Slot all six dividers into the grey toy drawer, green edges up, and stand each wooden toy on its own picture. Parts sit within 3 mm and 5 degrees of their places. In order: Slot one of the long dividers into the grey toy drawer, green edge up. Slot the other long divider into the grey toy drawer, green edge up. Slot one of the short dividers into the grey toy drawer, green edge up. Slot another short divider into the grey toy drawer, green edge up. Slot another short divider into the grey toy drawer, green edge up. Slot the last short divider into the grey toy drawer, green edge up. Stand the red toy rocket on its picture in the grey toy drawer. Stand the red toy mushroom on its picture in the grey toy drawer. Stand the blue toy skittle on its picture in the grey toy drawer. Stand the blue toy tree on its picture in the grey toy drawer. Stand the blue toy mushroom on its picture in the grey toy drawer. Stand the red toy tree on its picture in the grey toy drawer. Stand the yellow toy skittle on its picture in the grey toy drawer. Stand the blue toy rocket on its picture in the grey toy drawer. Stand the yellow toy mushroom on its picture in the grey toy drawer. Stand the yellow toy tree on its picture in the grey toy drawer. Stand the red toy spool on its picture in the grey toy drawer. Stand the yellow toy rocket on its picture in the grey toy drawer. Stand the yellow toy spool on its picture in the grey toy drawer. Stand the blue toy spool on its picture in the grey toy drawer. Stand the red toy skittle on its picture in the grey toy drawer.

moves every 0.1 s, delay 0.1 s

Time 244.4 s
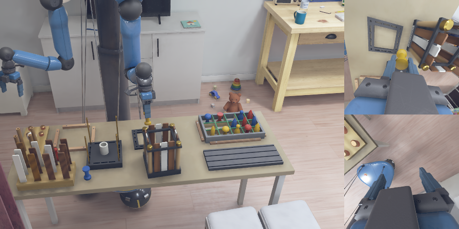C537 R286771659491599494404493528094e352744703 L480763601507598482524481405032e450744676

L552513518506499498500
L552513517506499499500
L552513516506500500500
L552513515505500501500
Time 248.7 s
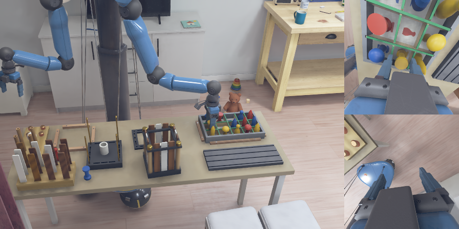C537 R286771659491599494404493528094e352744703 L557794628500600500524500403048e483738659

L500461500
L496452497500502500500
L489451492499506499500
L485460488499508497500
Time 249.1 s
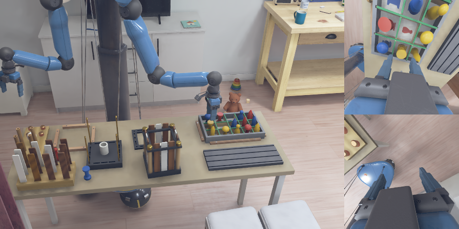C537 R286771659491599494404493528094e352744703 L556777627501600500522500402048e484738658

L484475486498509496500
L484485485497509495500
L485488486497509495500
L485489486498509495500
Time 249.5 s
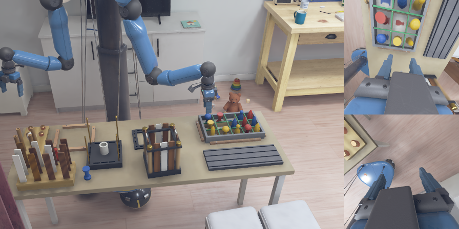C537 R286771659491599494404493528094e352744703 L549766620508600496508495400048e479739657

L485489485498509495500
L484490485498509496500
L484490484498509496500
L484490484498509497500
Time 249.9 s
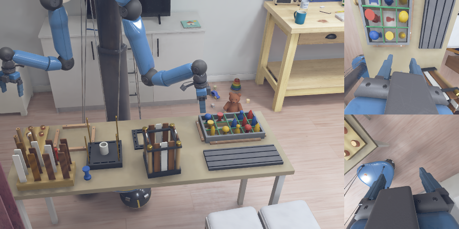C537 R286771659491599494404493528094e352744703 L543762615514599492496492400048e475740657

L485490485498509497500
L485490484498509497500
L485490484498509496500
L481488480497511496500
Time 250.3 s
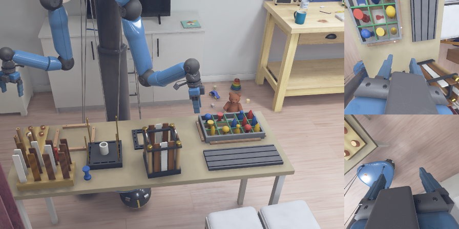C537 R286771659491599494404493528094e352744703 L536757607518597486480490403048e471741657

L475485474497515496500
L471485469497517495500
L469488468498518496500
L468492468499518497500
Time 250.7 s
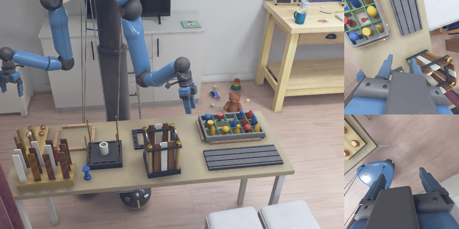C537 R286771659491599494404493528094e352744703 L524751595521595478457489410048e467741655

L468496468500518498500
L468498469501518499500
L468498469502518499500
L468498469501518499500
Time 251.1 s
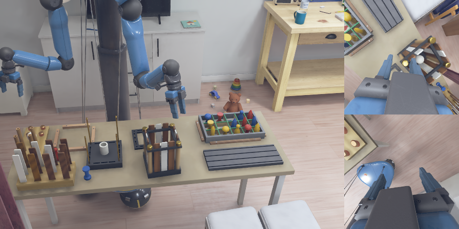C537 R286771659491599494404493528094e352744703 L510749581518595474434491425048e466741649

L467498470501518499500
L467498471502518499500
L466498472502518499500
L465498473501518499500
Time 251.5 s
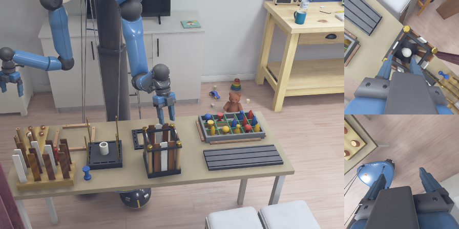C537 R286771659491599494404493528094e352744703 L496748567512595473416495446048e464739642

L465498473501517499500
L464498474502517498500
L463498476503518498500
L463498477502518499500
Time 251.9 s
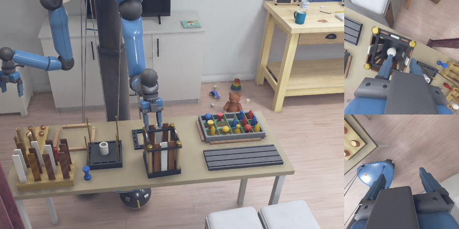C537 R286771659491599494404493528094e352744703 L480748555507596473405499470048e460736634

L462498478502518499500
L461498480502518498500
L460499482503518498500
L459501485504518499500
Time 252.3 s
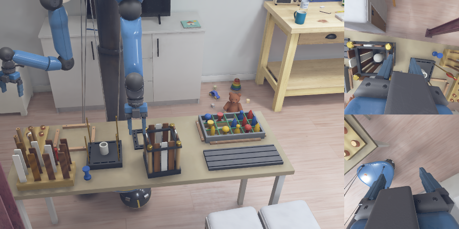C537 R286771659491599494404493528094e352744703 L463747546503597475400502497048e455732626

L458505487505518499500
L463508490506516499500
L471509494506512499500
L477509497506510499500
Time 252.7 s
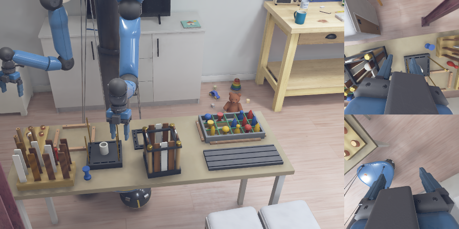C537 R286771659491599494404493528094e352744703 L446750540500599484403503523048e449728620

L479509497506509499500
L480509498506509499500
L479509498505509499500
L478510499505509499500
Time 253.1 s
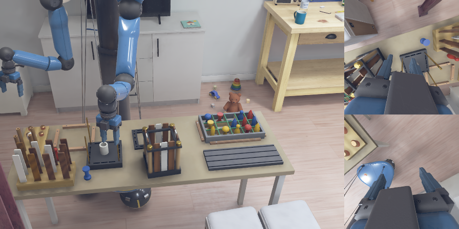C537 R286771659491599494404493528094e352744703 L437754539500600493407502537048e445725616

L478510499505509499500
L474512500504511500500
L465516499502514500500
L459521500500517500500
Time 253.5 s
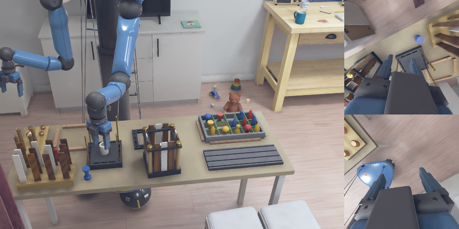C537 R286771659491599494404493528094e352744703 L426759538500600500414500551048e440722614

L458524502500517500500
L466528503500514500500
L477533503499510501500
L488537502499505501500
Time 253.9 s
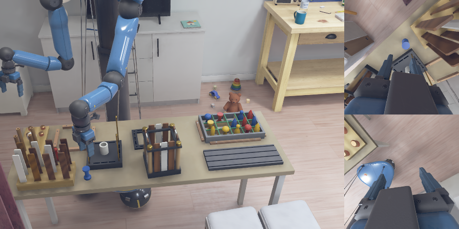C537 R286771659491599494404493528094e352744703 L409771539501600500428500570048e433722615

L495538501500502500500
L499532500
L500523500
L500514500
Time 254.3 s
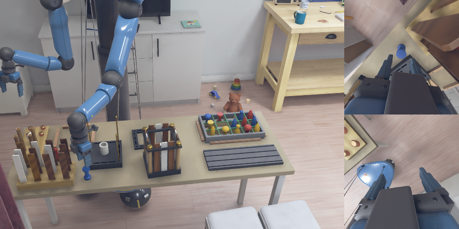C537 R286771659491599494404493528094e352744703 L407785539501600500431500572048e433721614

L500507500
L500502500
hold
hold
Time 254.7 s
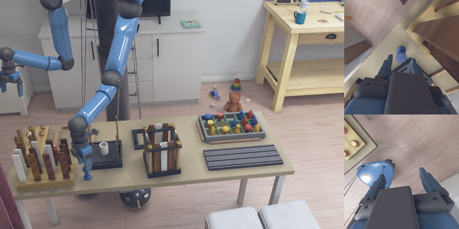C537 R286771659491599494404493528094e352744703 L407789539500600500430500572048e433721614

L500506500
L500512501
L500516501
L500518500
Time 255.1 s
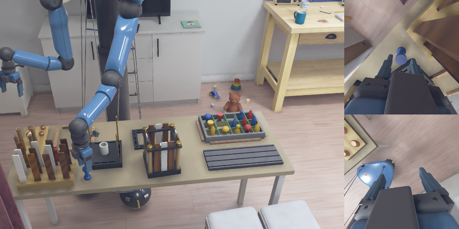C537 R286771659491599494404493528094e352744703 L407793539500600500430500572048e433721614

L500513500
L500506499
hold
hold
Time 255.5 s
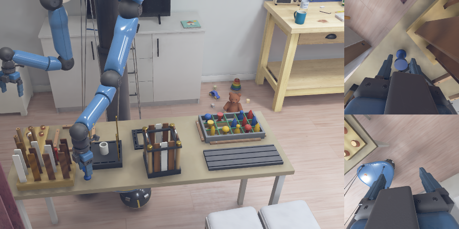C537 R286771659491599494404493528094e352744703 L407798539500600500430500572048e432719612

hold
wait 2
L501500501
hold
hold
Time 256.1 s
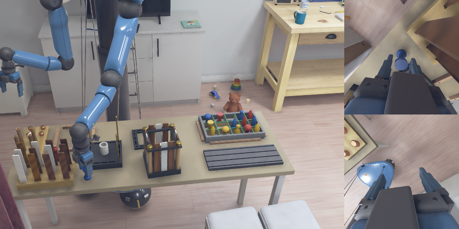C537 R286771659491599494404493528094e352744703 L407798539500600500430500572048e432720612

hold
L500499500500500501460
L500499500500500501460
L500500500500500500460
hold
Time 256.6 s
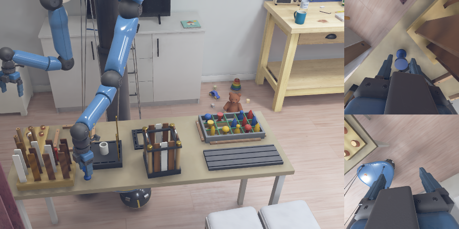C537 R286771659491599494404493528094e352744703 L407798539500600500430500572047e432720613

hold
L500499500500500500467
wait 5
L500499500
L500494501
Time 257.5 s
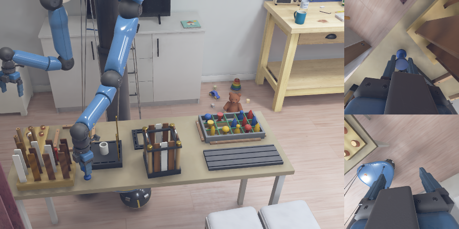C537 R286771659491599494404493528094e352744703 L407798539500600500430500572032e432720613

L500487501
L500475501
L500459500
L503449501
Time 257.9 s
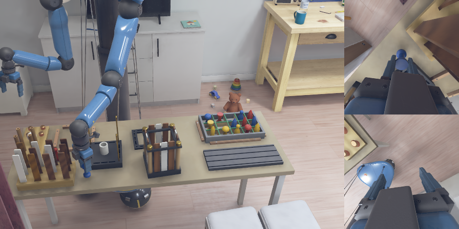C537 R286771659491599494404493528094e352744703 L407791539500600500430500572032e433721614

L507447501
L517451503
L530457506500499500500
L540464508498498500500
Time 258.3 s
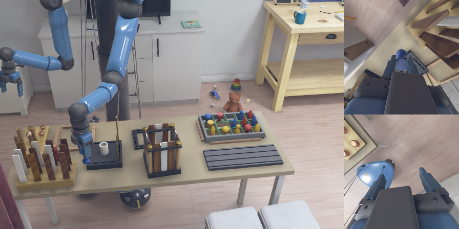C537 R286771659491599494404493528094e352744703 L412767540500600499430500572032e436724616

L545470509494498501500
L547474510490498502500
L548475511486498501500
L548474512485498500500
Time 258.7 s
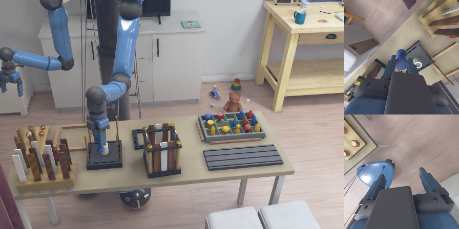C537 R286771659491599494404493528094e352744703 L429755544498599490428505569032e443729622

L547474513486498499500
L547476514487498498500
L548479516489498497500
L550484519492498496500
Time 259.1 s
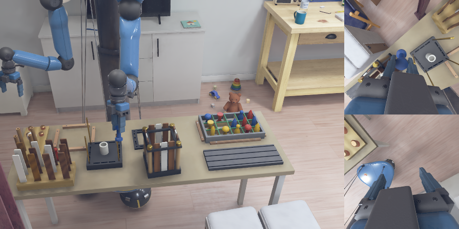C537 R286771659491599494404493528094e352744703 L450744550499595469426521565032e452736633

L551490522494497495500
L551496524496497495500
L550500526498497495500
L549501528500497494500
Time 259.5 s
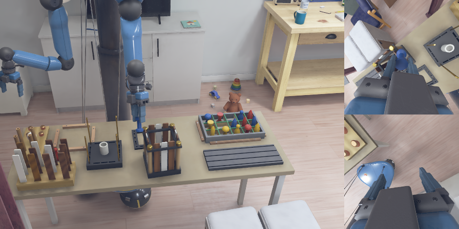C537 R286771659491599494404493528094e352744703 L472739559506591459426532559032e458739642

L549501529501497494500
L549501530502496494500
L548502531502496494500
L548502531502496494500
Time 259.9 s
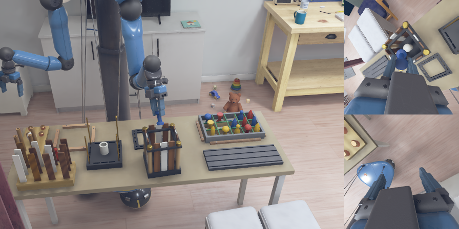C537 R286771659491599494404493528094e352744703 L496739574517590461426538556032e462741651

L547502532503497495500
L546501533504497495500
L546501534504496495500
L546501535504496495500
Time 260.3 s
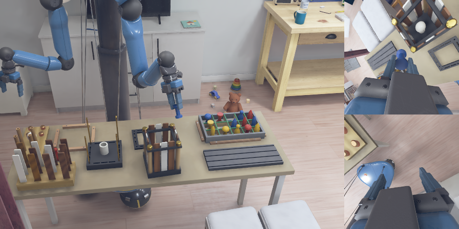C537 R286771659491599494404493528094e352744703 L513740587524590465426541554032e465742654

L546502535505496496500
L546502535506497496500
L545502535506497497500
L545504535506496498500
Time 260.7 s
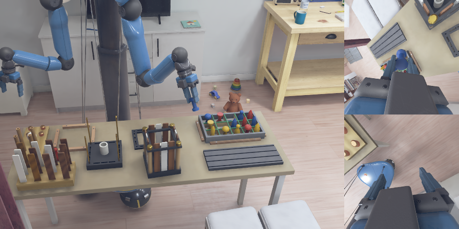C537 R286771659491599494404493528094e352744703 L535741604532591473426541553032e472741657

L544507535506496500500
L543511535507497502500
L541516535508498505500
L540519534508498507500
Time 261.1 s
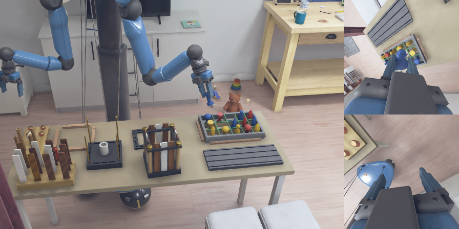C537 R286771659491599494404493528094e352744703 L552744618532593482424536553032e478739658

L540520533507497509500
L539521533507497511500
L538521532507498512500
L538522531505498513500
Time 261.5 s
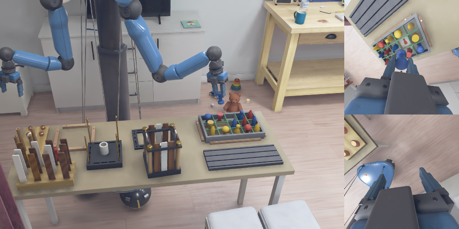C537 R286771659491599494404493528094e352744703 L569753633519598493418519553032e492734659

L538523530504498513500
L533527525503499509500
L525533517502499504500
L515538510
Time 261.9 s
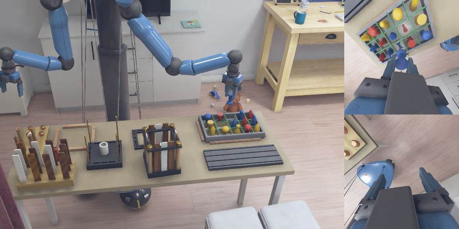C537 R286771659491599494404493528094e352744703 L586765647500600500415500552032e509723662

L507539504500500499500
L502534501
L500526499
L500516499
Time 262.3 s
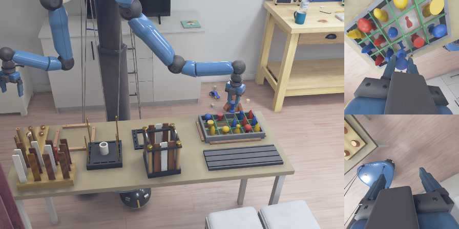C537 R286771659491599494404493528094e352744703 L588781649500600500414500552032e510723662

L500508499
L500503500
hold
hold
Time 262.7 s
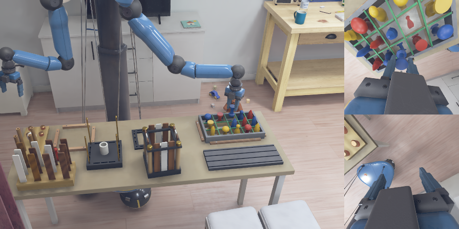C537 R286771659491599494404493528094e352744703 L588784649500600500414500552032e509724662

hold
hold
L500505499
L499511499
L499517499
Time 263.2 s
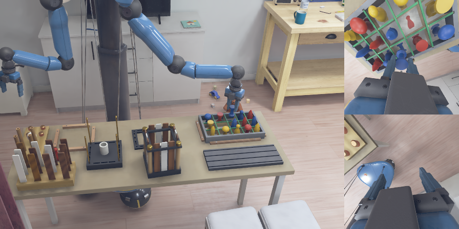C537 R286771659491599494404493528094e352744703 L588786649500600500414500552032e510723662

L499521499
L500520500
L500516500
L500509500
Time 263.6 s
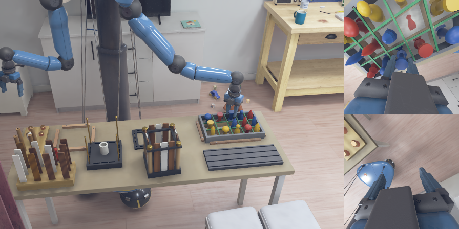C537 R286771659491599494404493528094e352744703 L588795649500600500414500552032e511723662

L499504500
hold
hold
hold
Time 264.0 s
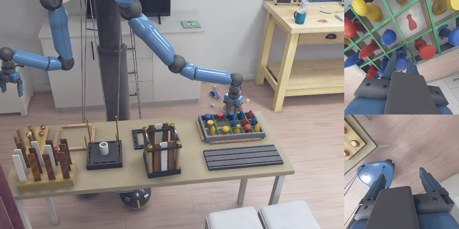C537 R286771659491599494404493528094e352744703 L588796649500600500414500552032e510723662

L500501500500500500512
hold
hold
hold
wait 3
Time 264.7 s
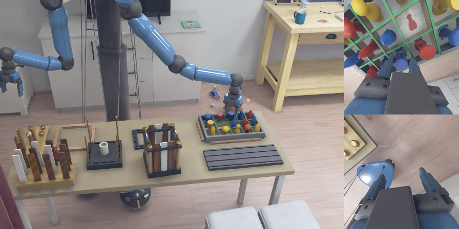C537 R286771659491599494404493528094e352744703 L588796649500600500414500552044e510723662

hold
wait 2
L500497500
L500491500
L499483500
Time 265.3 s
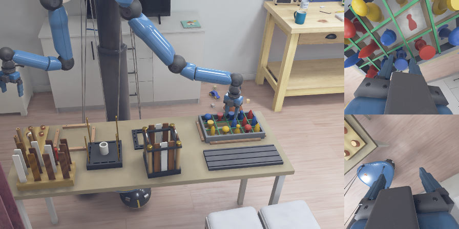C537 R286771659491599494404493528094e352744703 L588795649500600500414500552044e510723662

L491473497
L482465493
L470467487
L459473482
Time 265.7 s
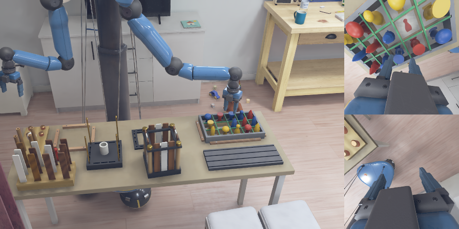C537 R286771659491599494404493528094e352744703 L583783647501600500414501552044e502729661

L454480480
L452484479
L452488478
L452490478499500500500
